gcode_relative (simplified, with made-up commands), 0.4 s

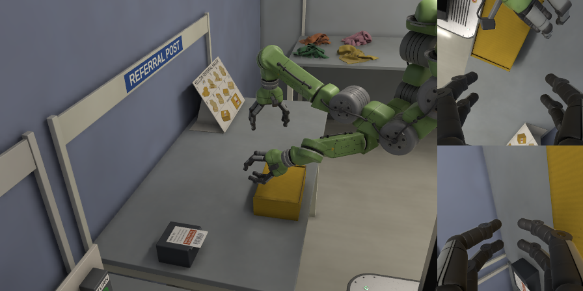R 624 63 952, 85 -16 -51, -48 16 -86, 23, tips 18 -20 145, 18 19 145, -18 19 145, -18 -18 145. L 580 -62 1088, 3 -9 -100, 93 38 -1, 101, tips 18 61 147, 18 -57 147, -18 -59 147, -18 58 147. Base. Camera 355 1283 1763, 26 -83 -49, -96 -27 -6

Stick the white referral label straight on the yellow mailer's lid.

T1 G91 G1 X26.2 Y30.6 Z-3.1 A-3.6 B-2.0 C-2.0 S24.9
T1 M100 (thumb) 0.0 -7.8 4.8
T1 M100 (index) 0.0 12.4 6.0
T1 M100 (middle) 0.0 12.6 6.0
T1 M100 (ring) 0.0 -13.5 6.0
T2 G91 G1 X-3.1 Y-3.9 Z3.1 A-0.7 B-1.5 C-0.9 S89.8
T2 M100 (thumb) 0.0 -5.1 0.0
T2 M100 (index) 0.0 4.4 0.0
T2 M100 (middle) 0.0 4.7 -0.1
T2 M100 (ring) 0.0 -4.8 -0.1
